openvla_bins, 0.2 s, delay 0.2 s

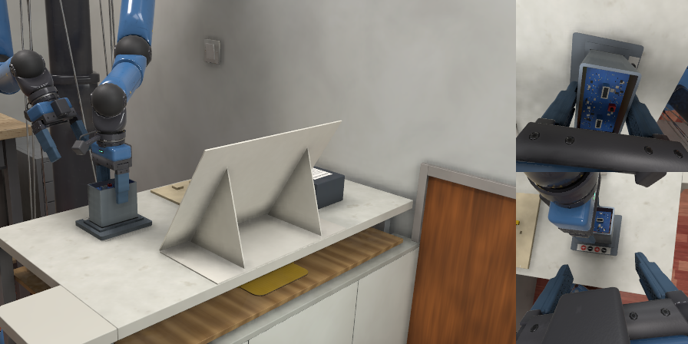R -442 -51 1373, 45 89 3, -46 26 -85, 94. L -341 50 1369, -4 95 31, -71 -25 66, 66. Base. Camera 562, 4 -95 -31

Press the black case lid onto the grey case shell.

128 128 128 128 128 128 255 128 121 126 128 128 128 202 128 128 128
